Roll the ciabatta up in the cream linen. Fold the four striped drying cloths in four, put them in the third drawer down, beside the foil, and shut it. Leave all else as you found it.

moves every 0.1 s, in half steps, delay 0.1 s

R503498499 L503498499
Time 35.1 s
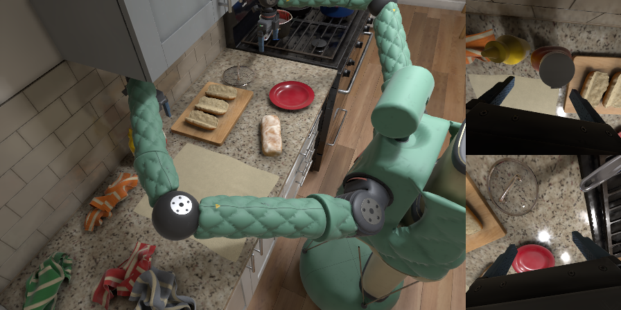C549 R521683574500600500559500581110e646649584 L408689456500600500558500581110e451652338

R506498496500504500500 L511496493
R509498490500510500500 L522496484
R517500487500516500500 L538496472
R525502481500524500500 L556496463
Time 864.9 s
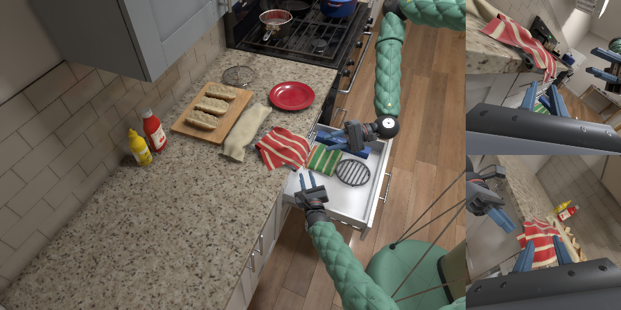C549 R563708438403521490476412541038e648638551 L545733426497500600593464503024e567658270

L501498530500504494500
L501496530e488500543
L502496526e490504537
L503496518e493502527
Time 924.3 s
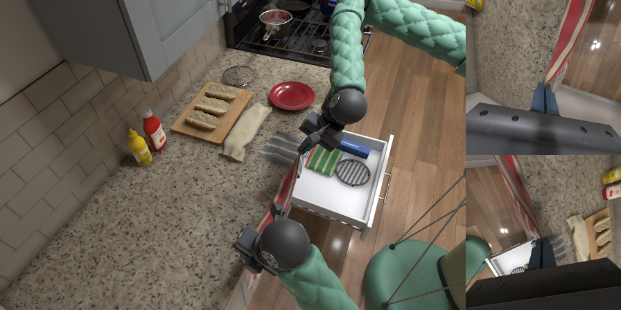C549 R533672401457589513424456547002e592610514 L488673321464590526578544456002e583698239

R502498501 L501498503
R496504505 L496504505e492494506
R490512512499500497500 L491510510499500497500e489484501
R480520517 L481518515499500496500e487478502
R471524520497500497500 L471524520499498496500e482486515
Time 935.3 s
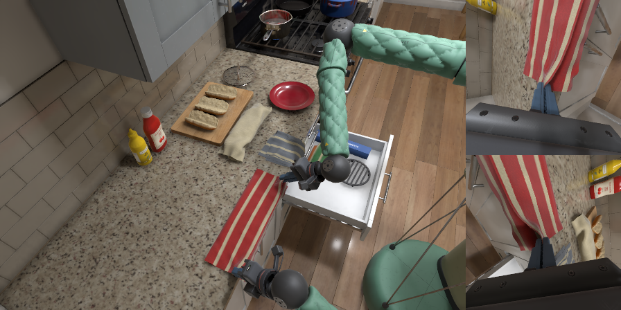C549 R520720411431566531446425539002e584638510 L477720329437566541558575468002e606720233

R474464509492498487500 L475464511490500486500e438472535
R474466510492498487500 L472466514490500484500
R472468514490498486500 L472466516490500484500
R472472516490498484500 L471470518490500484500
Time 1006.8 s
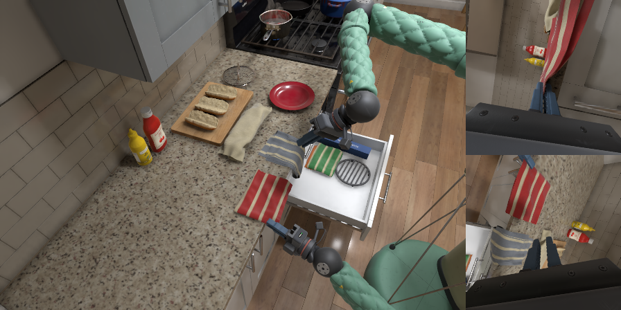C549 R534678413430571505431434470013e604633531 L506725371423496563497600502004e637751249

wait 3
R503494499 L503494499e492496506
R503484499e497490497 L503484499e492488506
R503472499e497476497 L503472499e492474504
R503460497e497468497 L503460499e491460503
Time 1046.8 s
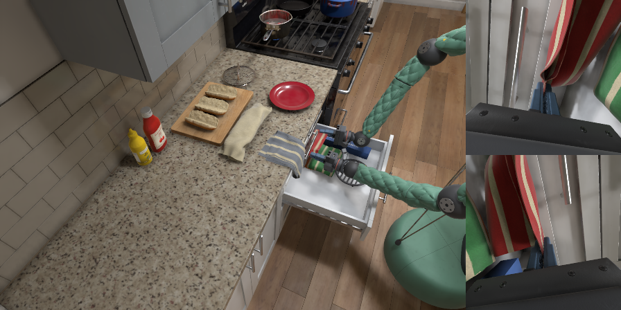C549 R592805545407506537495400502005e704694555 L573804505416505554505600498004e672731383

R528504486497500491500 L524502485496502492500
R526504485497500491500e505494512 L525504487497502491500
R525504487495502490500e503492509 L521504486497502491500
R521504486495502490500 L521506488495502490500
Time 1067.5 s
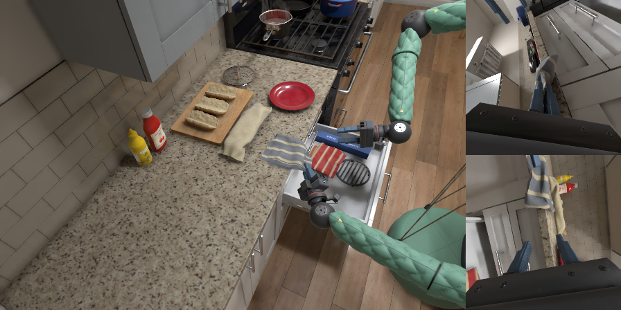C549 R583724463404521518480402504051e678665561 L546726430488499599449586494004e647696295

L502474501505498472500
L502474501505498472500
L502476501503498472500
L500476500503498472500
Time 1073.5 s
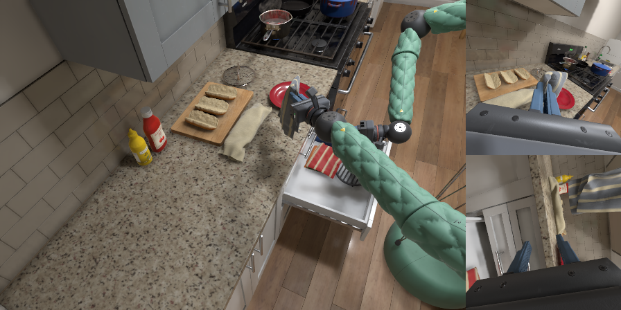C549 R583724463404521518480402504051e678665561 L533658453464518592593501537004e601624288

L502496501
hold
hold
hold
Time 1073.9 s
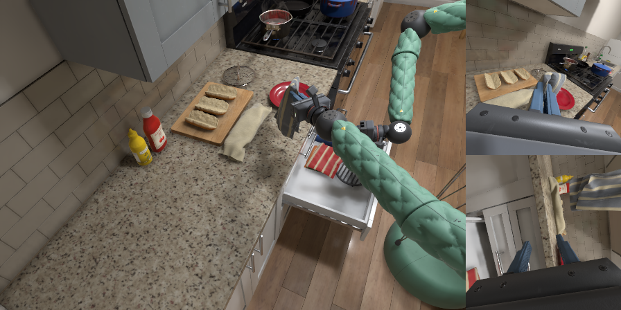C549 R583724463404521518480402504051e678665561 L532658453464518592593501536004e601624288

hold
hold
hold
hold
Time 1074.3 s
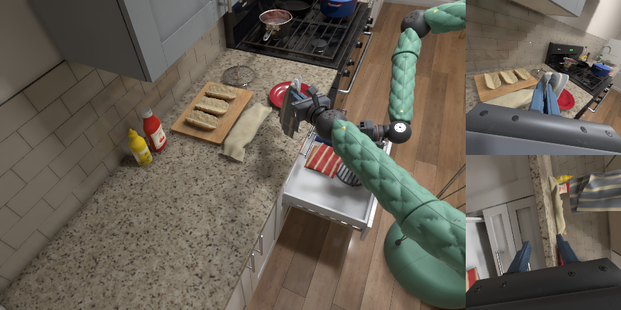C549 R583724463404521518480402504051e679665561 L533658453464518592593501536004e601624288

hold
hold
hold
hold
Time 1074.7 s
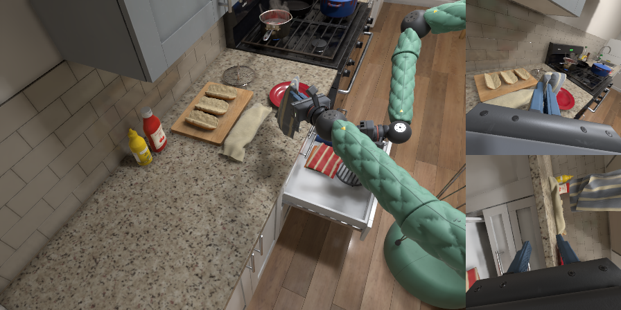C549 R583724463404521518480402504051e678665561 L532658453464518592593501536004e601624288

hold
hold
hold
hold
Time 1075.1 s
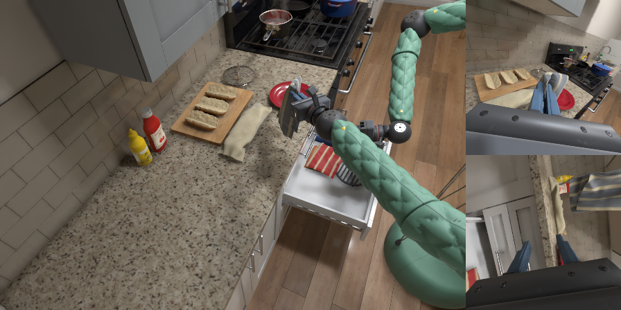C549 R583724463404521518480402504051e678665561 L532658453464518592593501536004e601624288

hold
hold
hold
hold
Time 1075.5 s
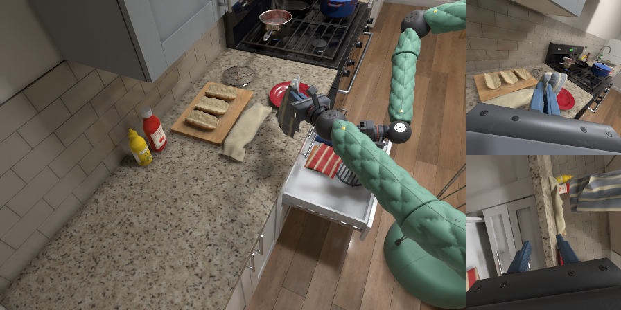C549 R583724463404521518480402504051e678665561 L532658453464518592593501536004e601624288

hold
hold
hold
hold
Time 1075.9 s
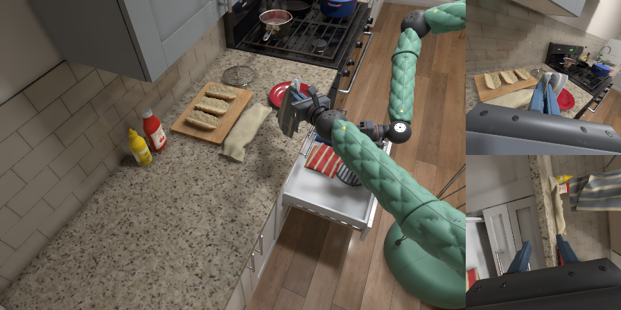C549 R583724463404521518480402504051e678665561 L532658453464518592593501536004e601624288

hold
hold
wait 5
R505492504495502503500 L504490506500496500500
R509488505491504503500 L507484511500494500500
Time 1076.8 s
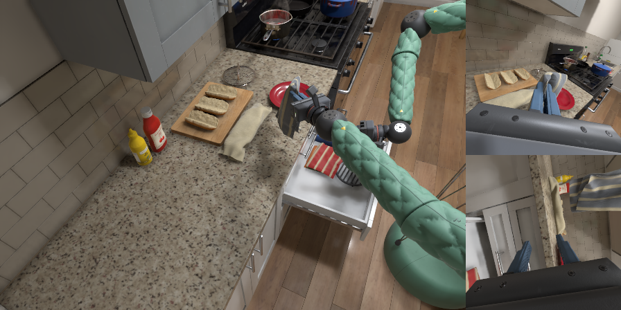C549 R583724463404520519480402505051e679665561 L533657453463518591593501537004e601624288

R514484509484506505500 L511478518500490500500
R517478512479508508500 L514472523500488500500
R519474512475510511500e521518507 L516468528501486498500
R517474512474510510500e520518504 L514466528502484501500
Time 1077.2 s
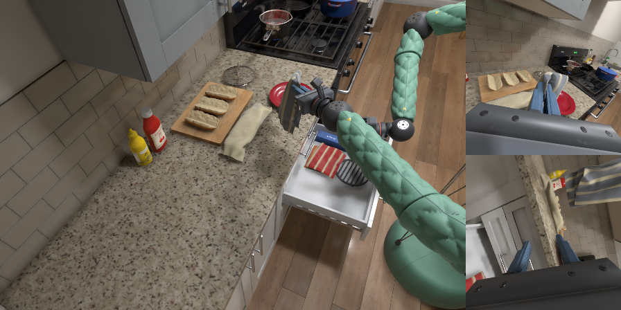C549 R586720465404518521486403521051e684668563 L535652458456518588589500545004e599624291

R515474513474510510500e522518505 L516468530502484501500
R515474511474510510500e520520502 L514472528500484500500
R513472511474510510500e519520500 L516474530500484500500
R513474513474510510500e519520500 L516476530500484500500
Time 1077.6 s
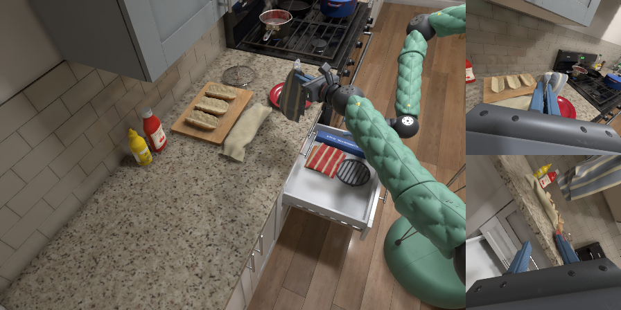C549 R589715467405516525496409541051e689672565 L537647464446517582583500555004e595625296

R511472512475510513500e518520497 L517476531500484500500
R510472509475510513500e516520497 L517478531500484500500
R508472509475510513500e514520494 L517478533502484501500
R506472508475510513500e513518494 L517480533502484501500
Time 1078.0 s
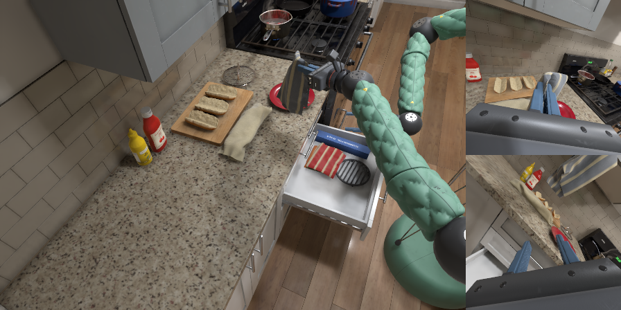C549 R590709470405513530507418557051e694677565 L540643471437517575577500564004e590628304

R506472508477510514500 L517482533500484500500
R506474508477510514500 L519482533500484500500
R506472508476510515500 L521482534500484500500e473512557
R505470510474510515500 L518484535500484500500
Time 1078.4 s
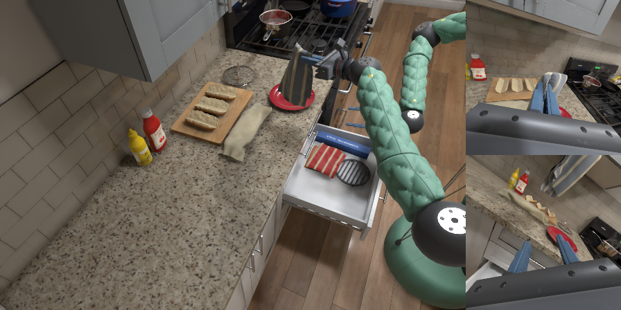C549 R591703472407508536522434572051e697681564 L544639479427517566567500574004e585630315

R504470508475510513500e507514492 L518484535500484500500
R504472508477510514500e503512490 L519486533500484500500
R504470508476510515500e506516489 L521486534499484502500
R504470508476508515500e508518488 L519488533499484502500
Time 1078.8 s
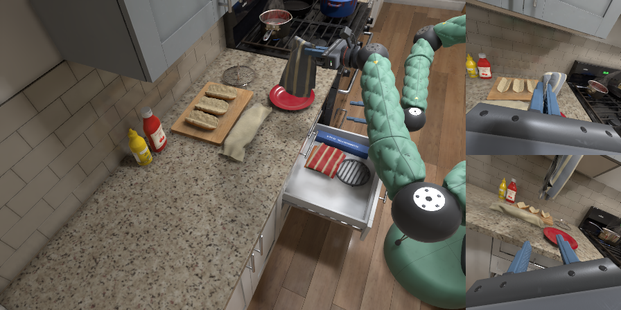C549 R591698473409506541532449580051e700685562 L547637485421517559560500580004e581633328

R502470507476508515500e506516487 L519490533500486500500
R502470507476508515500e504516487 L519492533500486500500
R499468508476508517500e504514489 L519492531500486500500
R499468510476508517500e502512488 L519492531500486500500
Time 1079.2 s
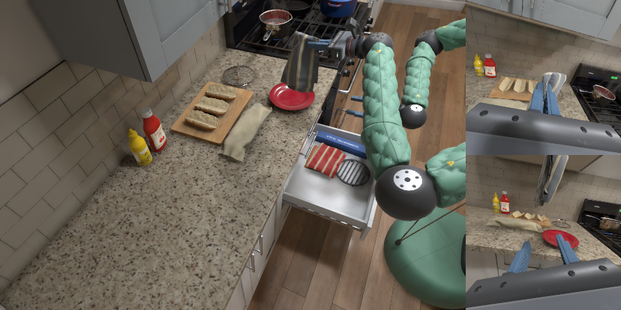C549 R591691475411503546543471586051e701689560 L551636493415517549550500587004e578636341

R496468511476508515500 L519492531500486500500
R494468513478508516500 L519494531500486500500
R492468512478508516500 L517496531500488500500
R492470512480506517500 L517496526499488502500
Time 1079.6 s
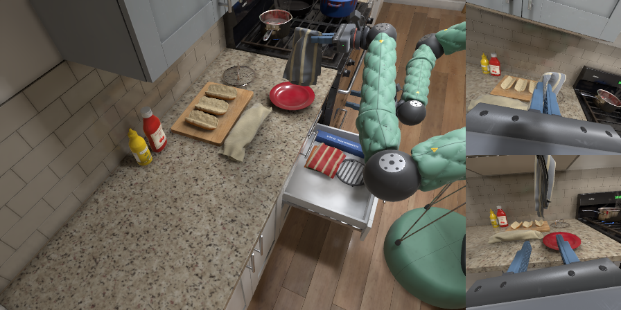C549 R589685477413502550550489586051e702692557 L553635499411518542543500591004e576639354

R495478509484504512500e496502494 L515496519499490502500e497504543
R496482505489504507500 L510496514500494500500
R499488502494502504500 L506496508
hold
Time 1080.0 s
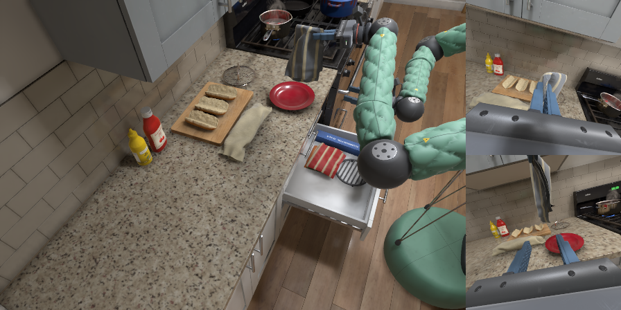C549 R587682479415501552552500585051e702693555 L555635502409518537538500592004e576639360

hold
hold
hold
L504496501
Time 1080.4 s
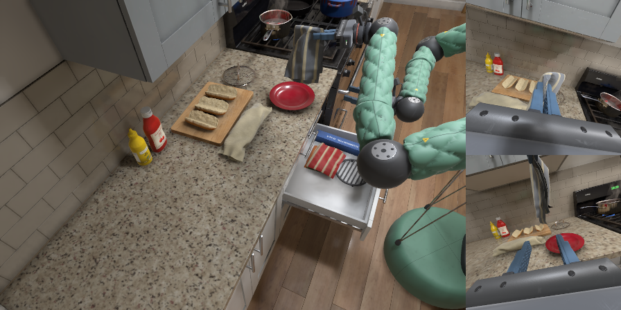C549 R587682479415501552552500585051e702693555 L555635502409518538538500592004e576639361

hold
hold
hold
hold
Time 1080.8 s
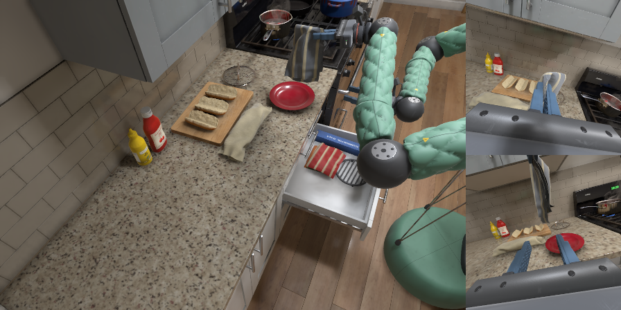C549 R587682479415501552552500585051e702692555 L555635502409518538538500592004e576639360

R504496501
hold
hold
hold
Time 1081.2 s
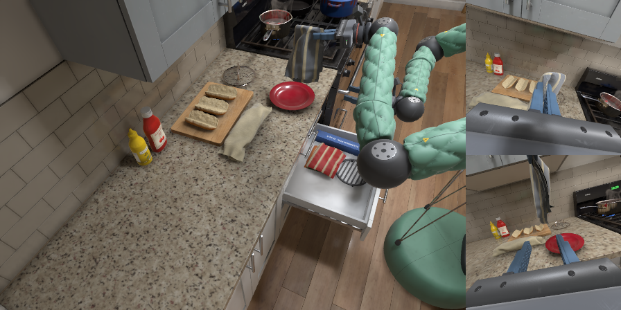C549 R587682479415501552552500585051e702692555 L555635502409518538538500592004e576639360

hold
hold
hold
hold
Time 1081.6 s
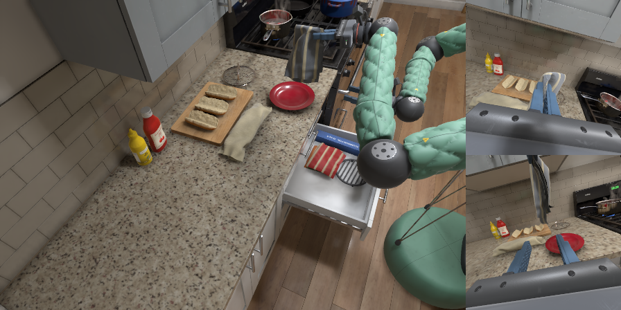C549 R587682479415501552552500585051e702692555 L555635502409518538538500592004e576639360

hold
hold
hold
hold
hold
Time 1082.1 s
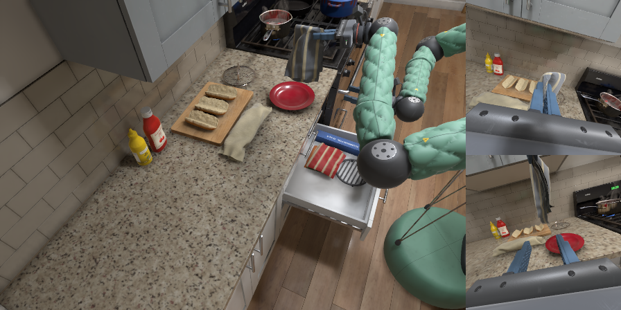C549 R587682479415501552552500585051e702692555 L555635502409518538538500592004e576639360

hold
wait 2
R498492506501498503522
R492486512503494505500
R483480522504490508500
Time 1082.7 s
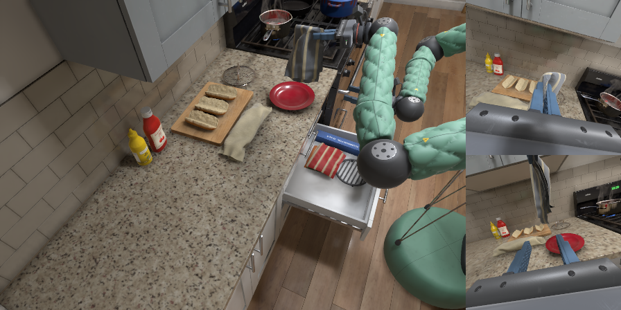C549 R587681479414499551551500586051e702691557 L555635502409518538538500592004e576639360

R476476528503488509500e501470536
R471474533505486510500e500462540
R471472533505486510500e502462539
R471470533505486512500e505464537
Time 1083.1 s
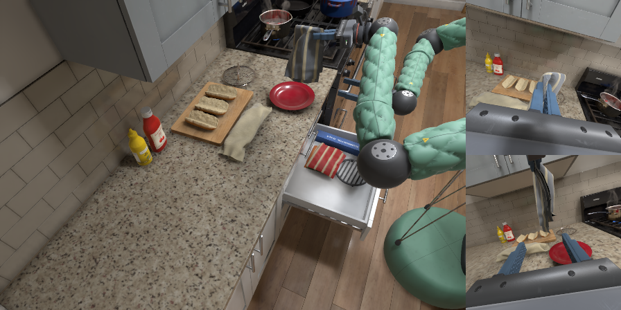C549 R581677486410492543543501590073e703684565 L555635502409518538538500592004e575639360

R471472531505484512500e505466535
R471472531505486510500e506466533
R473472531505488510500e503468528
R480480523504490508500e502476521
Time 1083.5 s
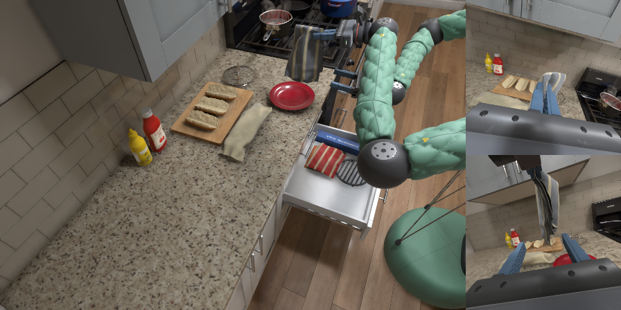C549 R573671493407483533533500594073e705677572 L555635502409518538538500592004e576639360

R489486513503492505500
R496490507
hold
hold
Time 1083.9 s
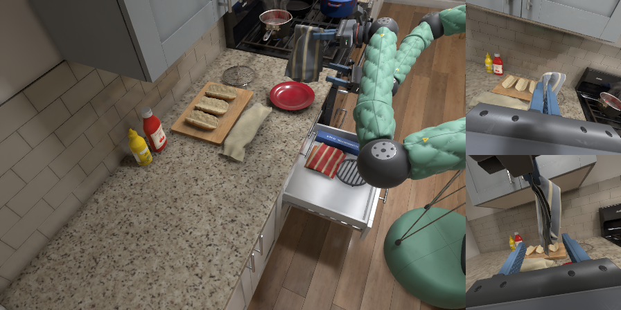C549 R571669496406479528529500596073e705675574 L555635502409518538538500592004e576639360

hold
hold
hold
R502498501
R499496504
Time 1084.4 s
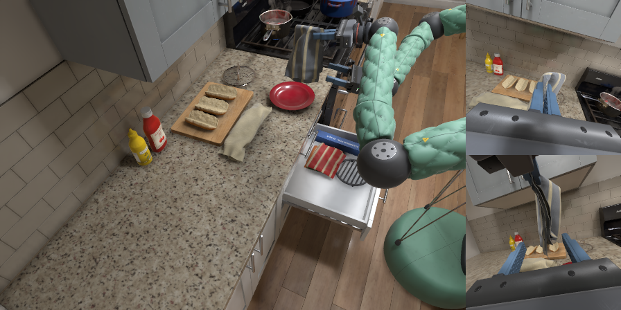C549 R571669495406479528529500596073e705675574 L555635502409518538538500592004e575639360

R494494506499498502500
R486494510
R481492515
R477490514e484486499
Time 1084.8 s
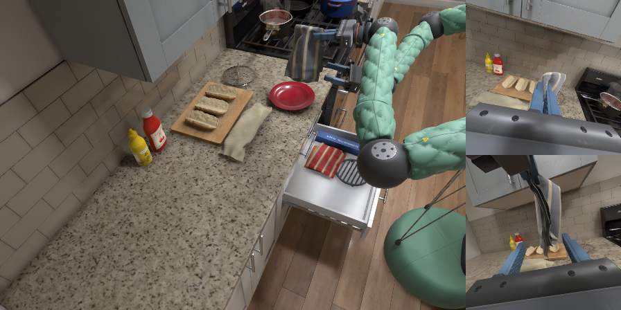C549 R568669497406479528528500596073e705674575 L555635502409518538538500592004e575639360

R475492513e482486498
R473490512e480490496
R474490510e481492494
R474490509e480492491
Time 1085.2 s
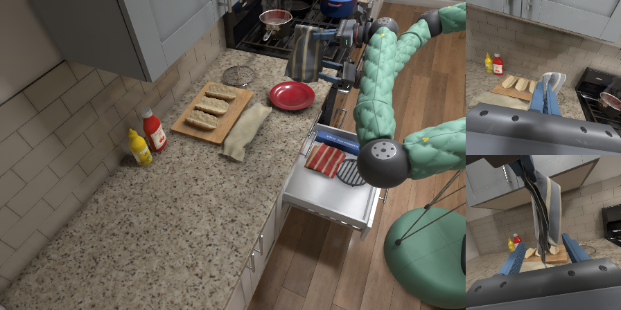C549 R562667500406479528528500596073e701672574 L555635502409518538538500592004e576639360

R477492505e480494491
R482492503
R489492503
R496494501
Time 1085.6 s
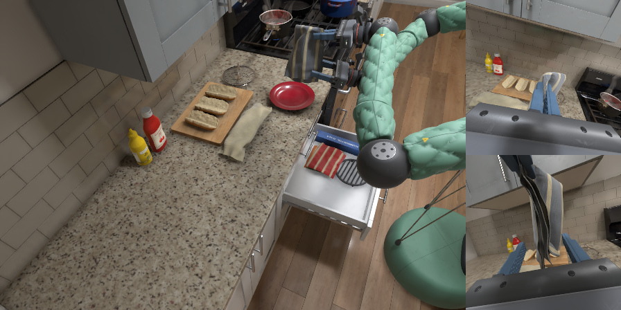C549 R557666501406479528528500596073e699671574 L555635502409518538538500592004e575639360

hold
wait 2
R502496501
hold
hold
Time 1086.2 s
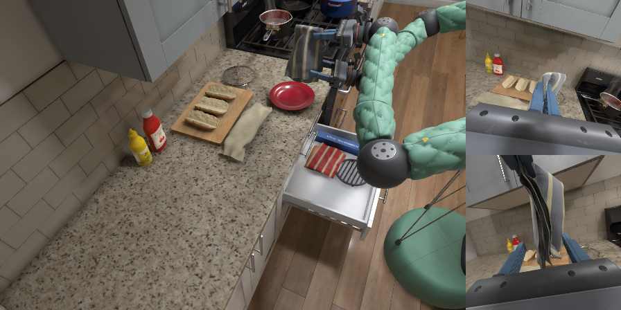C549 R556666501406479528528500596073e698671573 L555635502409518538538500592004e576639360

hold
R504494499500500500468
R504490499
hold
hold
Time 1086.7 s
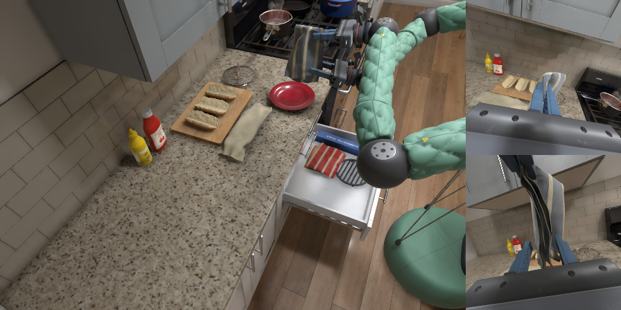C549 R556665501406479528528500596041e698670574 L555635502409518538538500592004e575639360

hold
hold
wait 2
R502496501500500500460
hold
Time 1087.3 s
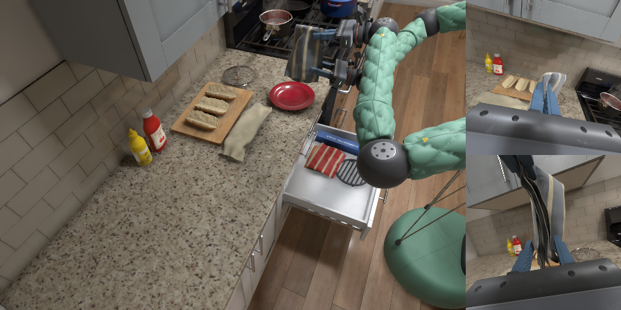C549 R556665501406479528528500596041e698670574 L555635502409518538538500592004e575639360

hold
hold
hold
hold
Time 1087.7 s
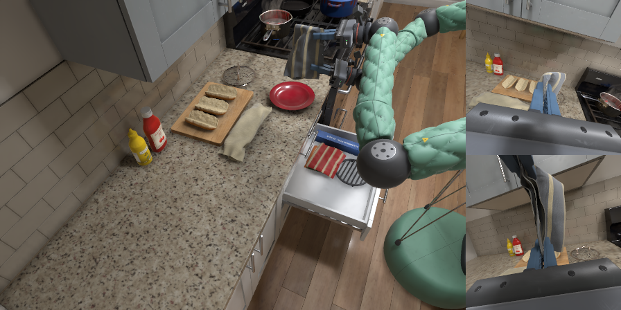C549 R556665501406479528528500596004e698670574 L555635502409518538538500592004e575639360

hold
hold
hold
hold
